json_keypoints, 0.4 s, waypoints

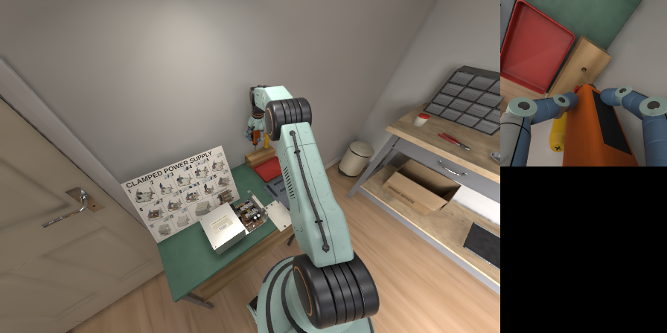R 626 -283 201, 8 -3 -100, 100 4 8, 33, tips 0 -15 144, 23 16 145, -29 13 145. Base. Camera 35 165 769, 56 -39 -73, -57 -82 0
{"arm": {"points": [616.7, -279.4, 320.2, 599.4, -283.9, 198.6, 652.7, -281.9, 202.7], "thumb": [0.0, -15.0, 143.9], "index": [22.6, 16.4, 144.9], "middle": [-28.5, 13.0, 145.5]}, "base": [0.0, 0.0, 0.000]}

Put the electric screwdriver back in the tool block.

{"arm": {"points": [616.1, -278.8, 309.6, 606.7, -283.1, 188.5, 645.0, -281.7, 191.5], "thumb": [0.0, 10.3, 127.5], "index": [-10.9, -5.0, 122.0], "middle": [9.8, -5.3, 123.2]}, "base": [0.0, 0.1, 0.000]}
